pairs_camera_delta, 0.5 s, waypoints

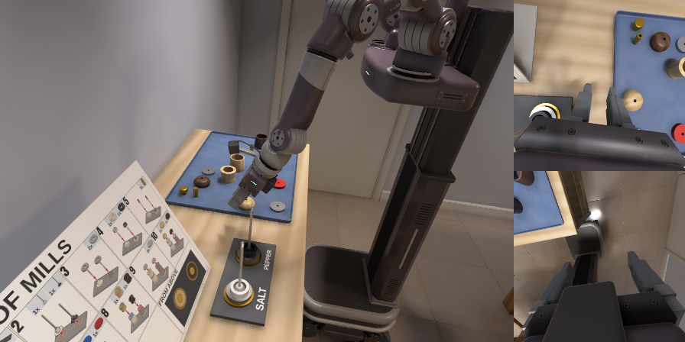R 257 -344 1297, -7 85 52, 15 -51 85, 94. L -51 72 829, -54 63 55, 28 -49 83, 28. Base. Camera 1431, 8 -85 -52

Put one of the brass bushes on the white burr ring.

R: position x=+0 y=+0 z=+0 rotation rx=-0.1 ry=+0.0 rz=+0.0 | L: position x=-129 y=-55 z=+106 rotation rx=-0.6 ry=+10.1 rz=+6.6 | base forward=+0 left=+0 turn_left=+0.0
